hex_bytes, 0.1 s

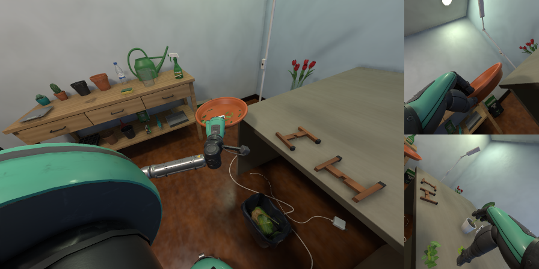R 549 290 -160, 23 84 49, 21 -54 82, 96, tips 15 -12 123, 21 106 124, 4 106 125, -13 107 122, -28 104 102. L 33 382 493, 11 65 75, -10 76 -65, 0, tips 16 -41 124, 21 -54 126, 5 -52 126, -12 -58 120, -27 -54 108. Base. Head 43 31. Camera 1232, -9 64 76, 99 14 0

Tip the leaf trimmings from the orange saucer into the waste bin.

800800800800800800000800800800800800800800800800800800800800800800800800800800800800FFF7F580D80D7FA80C7F47FB7EF8038008008008008008007D4824820800800
